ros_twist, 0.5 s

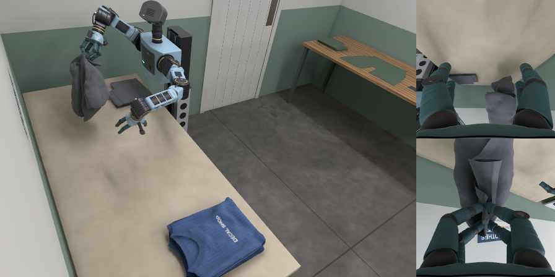R 506 140 445, 55 37 -75, -52 85 5, 0, tips 18 -10 128, 19 6 127, -19 8 128, -19 -7 128. L 435 504 239, 0 -57 -82, 100 0 0, 112, tips 19 66 131, 19 -66 131, -19 -66 131, -19 66 131. Base. Camera 840 1607 1148, -49 -60 -64, -83 55 12

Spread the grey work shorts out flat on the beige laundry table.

right_twist: {linear: {x: -0.001, y: 0.010, z: 0.002}, angular: {x: 0.01, y: -0.01, z: 0.00}}
right_gripper: {position: 0.000}
right_thumb: {thumb_x: 0.000, thumb_y: 0.000, thumb_z: 0.000}
right_index: {index_x: 0.000, index_y: 0.000, index_z: 0.000}
right_middle: {middle_x: 0.000, middle_y: 0.000, middle_z: 0.000}
right_ring: {ring_x: 0.000, ring_y: 0.000, ring_z: 0.000}
left_twist: {linear: {x: 0.000, y: 0.001, z: 0.000}, angular: {x: -0.01, y: 0.00, z: 0.00}}
left_gripper: {position: 0.112}
left_thumb: {thumb_x: 0.000, thumb_y: 0.000, thumb_z: 0.000}
left_index: {index_x: 0.000, index_y: 0.000, index_z: 0.000}
left_middle: {middle_x: 0.000, middle_y: 0.000, middle_z: 0.000}
left_ring: {ring_x: 0.000, ring_y: 0.000, ring_z: 0.000}
cmd_vel: {linear: {x: 0.000, y: 0.000}, angular: {z: 0.000}}
